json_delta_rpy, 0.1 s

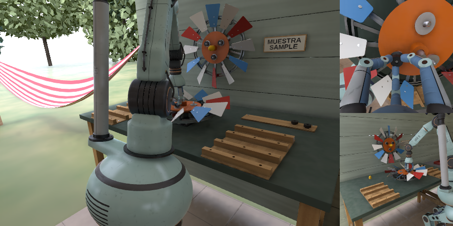R 321 200 109, 0 1 -100, 57 -82 -1, 21, tips 0 -18 145, 17 9 146, -17 7 146. Base. Camera -472 -474 390, 70 64 -31, 66 -75 -6

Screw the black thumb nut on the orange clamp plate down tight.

{"arm": {"rotation": {"roll": 0.0, "pitch": 0.0, "yaw": -13.1}, "grip": 0.16}}
